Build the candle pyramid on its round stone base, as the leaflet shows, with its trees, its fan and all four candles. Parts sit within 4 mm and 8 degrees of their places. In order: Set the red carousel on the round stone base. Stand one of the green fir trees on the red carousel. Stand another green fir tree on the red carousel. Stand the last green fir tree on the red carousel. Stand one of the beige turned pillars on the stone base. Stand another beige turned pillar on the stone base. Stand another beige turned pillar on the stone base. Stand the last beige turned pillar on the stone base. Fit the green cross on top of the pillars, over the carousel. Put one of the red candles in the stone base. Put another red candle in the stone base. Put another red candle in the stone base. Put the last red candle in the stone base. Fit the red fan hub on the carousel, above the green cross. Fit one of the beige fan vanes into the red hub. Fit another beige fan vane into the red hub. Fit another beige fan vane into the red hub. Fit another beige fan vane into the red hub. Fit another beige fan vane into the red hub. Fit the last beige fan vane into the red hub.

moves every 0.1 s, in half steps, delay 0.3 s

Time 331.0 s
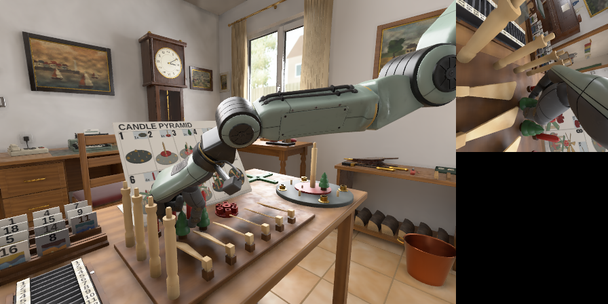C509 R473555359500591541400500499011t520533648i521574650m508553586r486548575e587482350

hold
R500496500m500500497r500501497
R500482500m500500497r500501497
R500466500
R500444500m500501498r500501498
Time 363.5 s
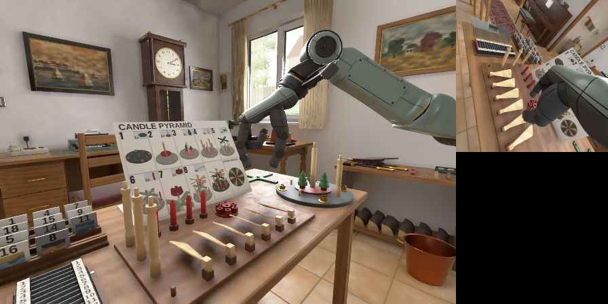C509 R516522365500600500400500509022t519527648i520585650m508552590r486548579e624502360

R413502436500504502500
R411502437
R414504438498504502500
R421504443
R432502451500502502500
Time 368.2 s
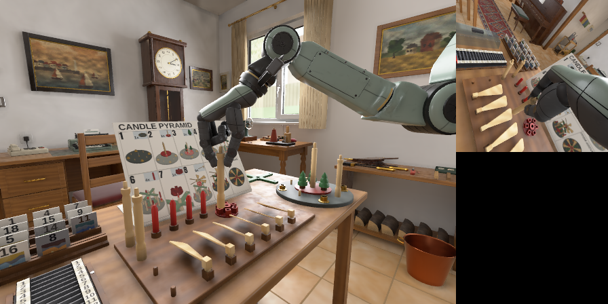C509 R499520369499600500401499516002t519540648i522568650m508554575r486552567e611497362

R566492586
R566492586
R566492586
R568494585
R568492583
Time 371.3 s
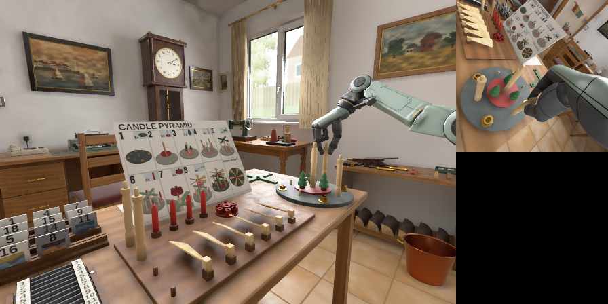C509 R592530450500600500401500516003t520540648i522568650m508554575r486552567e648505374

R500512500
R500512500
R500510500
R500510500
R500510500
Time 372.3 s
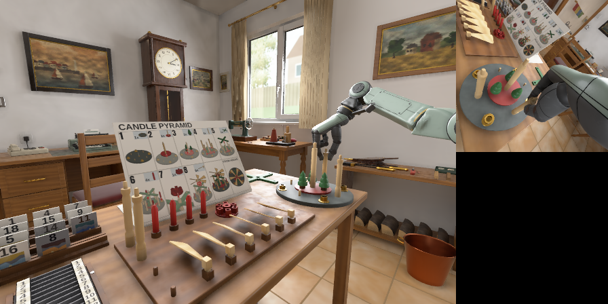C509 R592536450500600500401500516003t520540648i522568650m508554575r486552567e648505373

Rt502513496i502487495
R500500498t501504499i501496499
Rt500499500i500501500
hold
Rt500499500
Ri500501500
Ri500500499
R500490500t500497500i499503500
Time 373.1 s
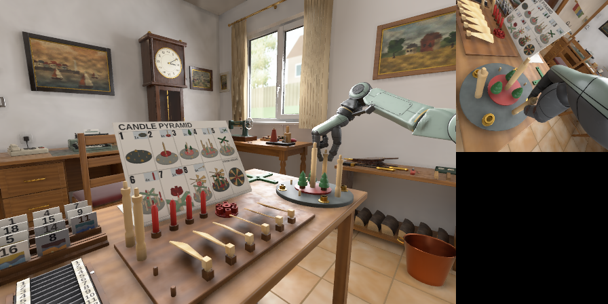C509 R592536450500600500401500516006t519537649i522570650m508554575r486552567e648505372

R500472500t500492500i498510500m500499505r500498505
R500454502t500490500i498512500r500498506
R500442502t500491500i499511500m500499509r500499506
R498428498t500496500m499500505r500499506
R495416495t500499500i500502500m499501505r500499506
R474424480t500501500m500500503r500498505
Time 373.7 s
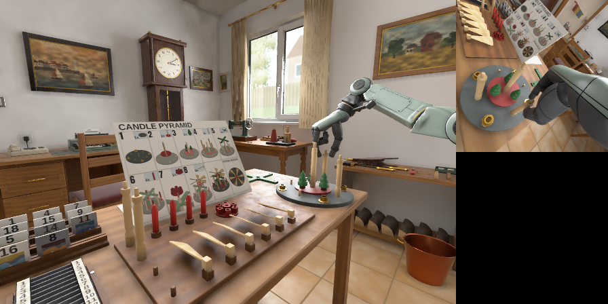C509 R593531450500600500401500516017t519530649i520579650m509553579r486550571e648505374

R445448457m500500503r500499503
R426474440m500500503
R420494431
R418504431m500500502
R419508433
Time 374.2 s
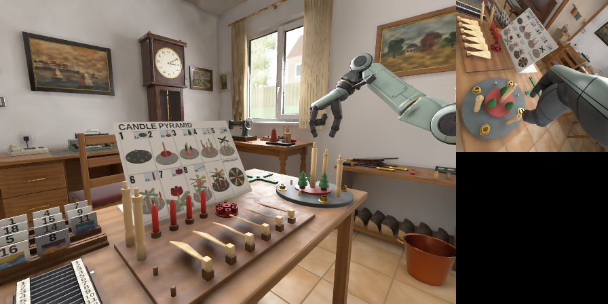C509 R586512445500600500401500516023t519527649i520585650m508553587r487548579e644503380

R421510433
R421510433
R419510433
R419510433
R419508433
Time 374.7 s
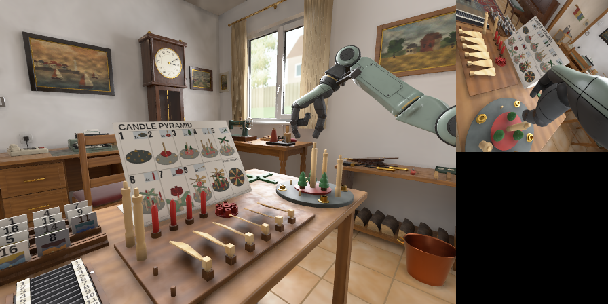C509 R564512427501600500401501516022t519527649i520585650m508553589r487548580e639504373

R419510433
R419510433
R419510433
R419510433
R419508433
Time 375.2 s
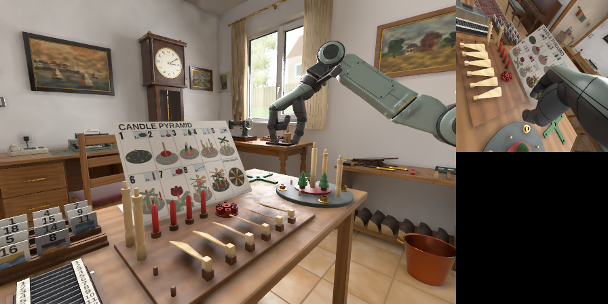C509 R541514409501600500401501516022t519527649i520585650m508553589r487548580e633503370

R419508433
R419510433
R419510433
R419510435
R419508435
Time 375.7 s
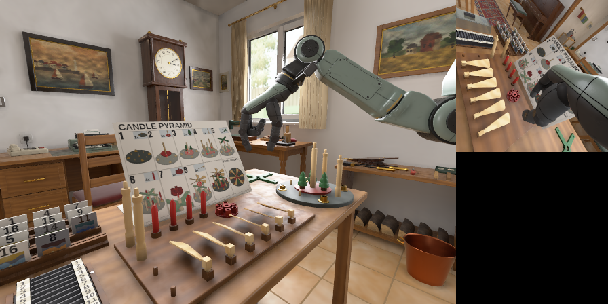C509 R519517391501600500401501516022t519527649i520585650m508553589r487548580e621500367

R419508433
R419510433
R419510435
R419508435
R419508435
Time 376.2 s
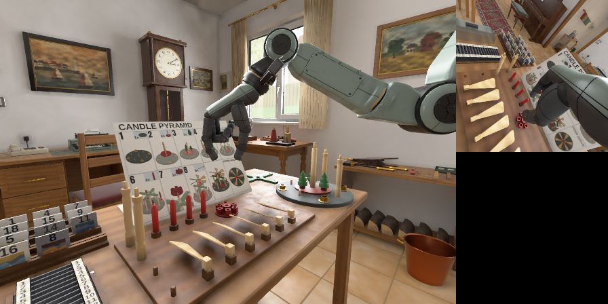C509 R494520370501600500401501516022t519527649i520585650m508553589r487548580e602492362

R419510435
R419510435
R427508442
R441506454
R457504467
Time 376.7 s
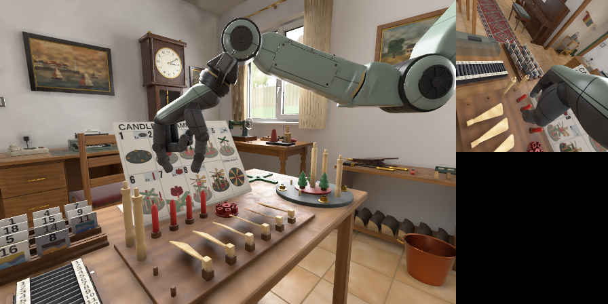C509 R472522352501600500401501516022t519527649i520585650m508553589r487548580e584479354

R474502480
R486500492
R494500499500500502500
hold
hold
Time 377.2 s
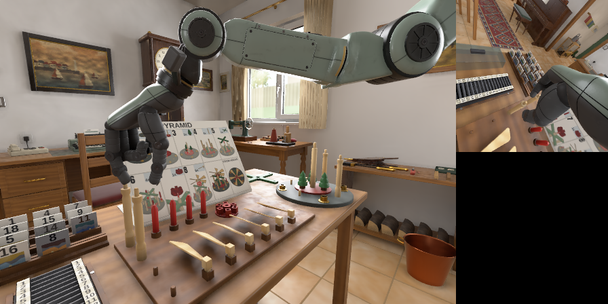C509 R459524342501600500401501516022t519527649i520585650m508553589r487548580e575470350

hold
hold
R502502502i500499500
R500518502t500504500i500495500
R500534502t500505500i500494500
R500548500i500494500
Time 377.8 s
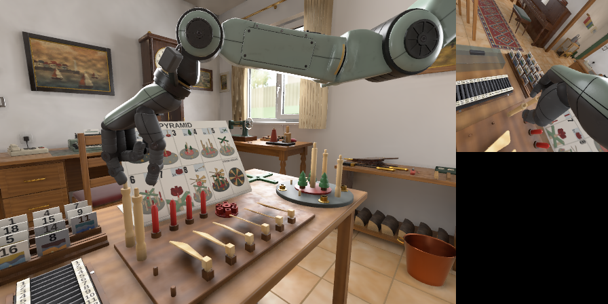C509 R458524342500600500401500516022t519527649i520585650m508553589r487548580e575469350

R500552500t500504500i501494500
R500540500t500504500i501494500
R500524500t500504500i501494500
R502510500t500504500i501494500
Rt500504500i501494500
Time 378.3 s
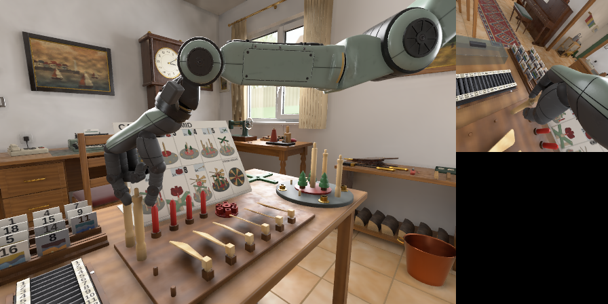C509 R459535342501600500401501516012t520533649i521577650m508553589r487548580e574469350

Rt500504500i501494500
Rt499500500i500497500
R500500500t501506498i501493497m500500499r500500499
Rt502514496i502487495m500500496r500500496
Rt502519494i503483493
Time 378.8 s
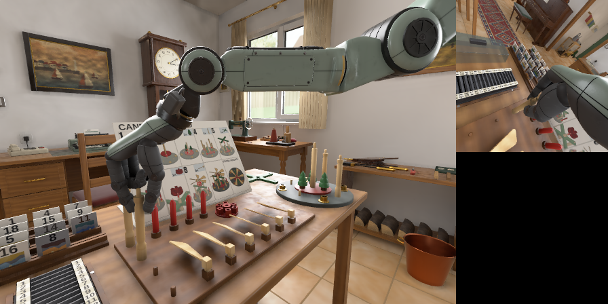C509 R459537342500600500401500516005t520537649i522569651m508553589r487548580e574469350

Rm500500496r500500496
Rm500500496r500500497
Rm500500496r500500497
R500496500m500500496r500501497
R500482500
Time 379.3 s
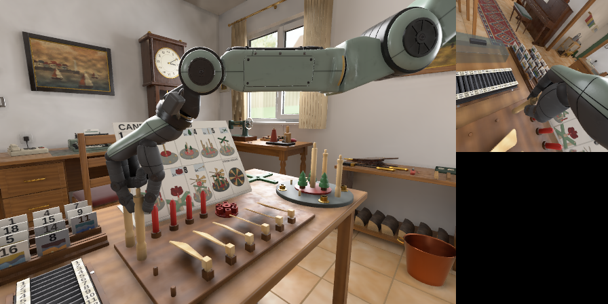C509 R459537342500600500401500516002t519539648i523568650m508553584r487548574e574469350

R502466500t503517495m500500496r500501497
R505452503
R510448510m500501497r500501497
R528460531
R546480553
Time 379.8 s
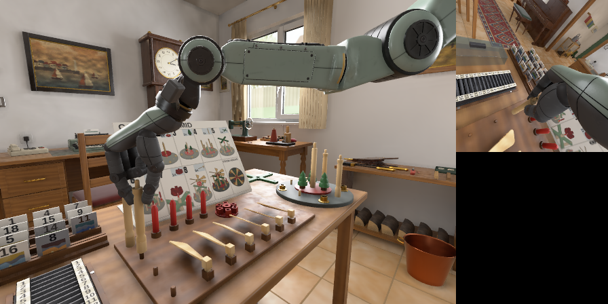C509 R459532342500600500401500516002t519539648i523568650m508553578r486550570e575469350

R561492566m500500499r500501499
R569496577
R573500580
R574500582
R574500582
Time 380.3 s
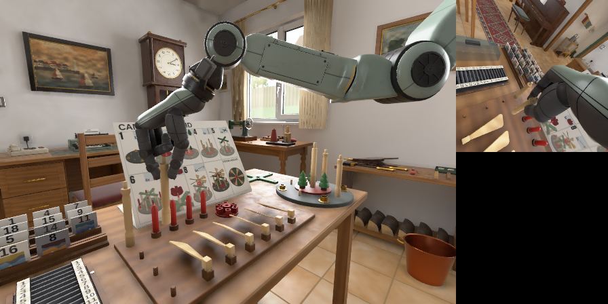C509 R470524354499600500401499516003t519539648i523568650m508554576r486551568e584479355

R574500582
R576500582
R574500582
R574502582
R574502582
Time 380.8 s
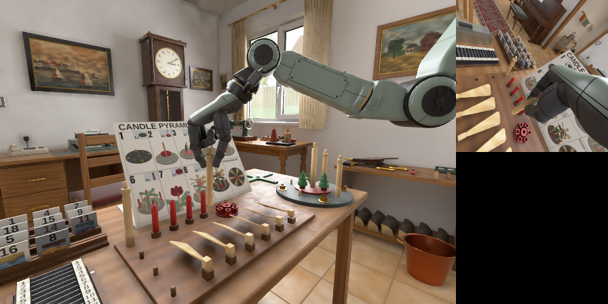C509 R490523376499600500401499516002t519539648i523568650m508554576r486551567e601492364

R574500582t504517495
R574500582
R574500582
R574500582
R574500582
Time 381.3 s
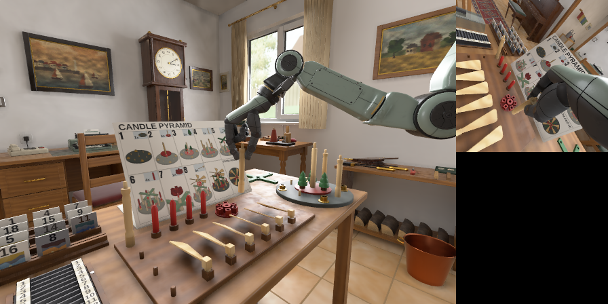C509 R511523398499600500401499516003t520539648i523568650m508554576r486551567e616498370

R573500580
R572500581
R572500581
R573498580
R573500580
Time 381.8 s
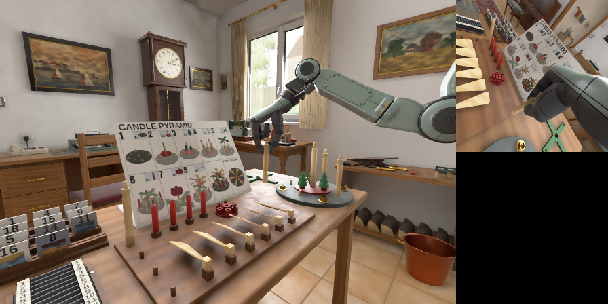C509 R532523420499600500401499516003t520539648i523568650m508554576r486551567e626501375

R572502581
R571502579
R561510568
R546522551
R528528531
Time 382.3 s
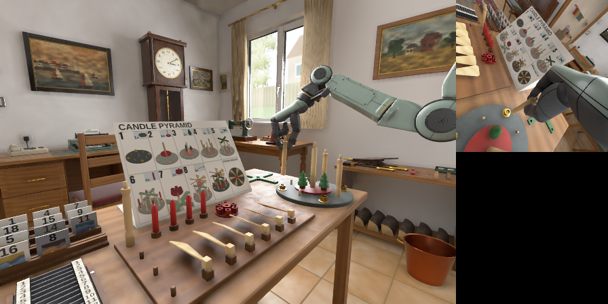C509 R552523442499600500401500516003t520539648i523568650m508554576r486551567e633501381

R510528512
R502520502
hold
hold
hold
